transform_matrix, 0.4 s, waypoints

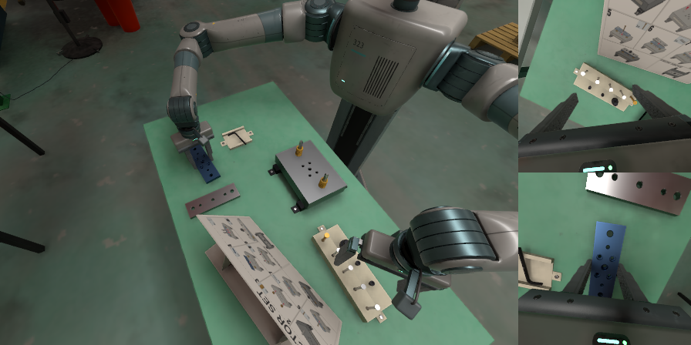R 617 -320 19, 0 0 -100, 96 -26 0, 58. L 617 310 182, 0 0 -100, 32 -95 0, 128. Base. Camera 843 190 741, -39 -37 -84, -67 74 -1
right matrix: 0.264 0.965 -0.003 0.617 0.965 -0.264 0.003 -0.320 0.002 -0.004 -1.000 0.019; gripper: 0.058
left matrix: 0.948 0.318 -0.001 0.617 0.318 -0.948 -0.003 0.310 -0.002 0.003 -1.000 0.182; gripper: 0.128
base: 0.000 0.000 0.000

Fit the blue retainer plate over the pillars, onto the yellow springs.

right matrix: 0.278 0.961 -0.001 0.580 0.961 -0.278 -0.001 -0.261 -0.002 0.000 -1.000 0.085; gripper: 0.048
left matrix: 0.948 0.318 0.000 0.616 0.318 -0.948 -0.003 0.310 -0.001 0.003 -1.000 0.182
